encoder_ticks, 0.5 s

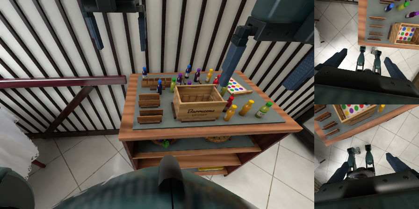R joints 142 45 -102 115 -46 98 -110, 312 -163 342, 0 0 -100, 0 -100 0, 110. L joints 131 30 -103 85 -56 101 -125, 444 135 353, 0 0 -100, 0 -100 0, 110. Torso joints 386. Base. Head 5 45. Camera 110 7 467, 70 6 -71, 9 -100 0
3667,2559,889,3358,1524,3166,791,110,3538,2385,881,3019,1416,3201,629,110,386,0,0,2048,2105,2561

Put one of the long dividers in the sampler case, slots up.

3668,2559,890,3358,1524,3166,792,110,3538,2386,881,3020,1417,3201,629,110,386,44,-41,1983,2103,2561
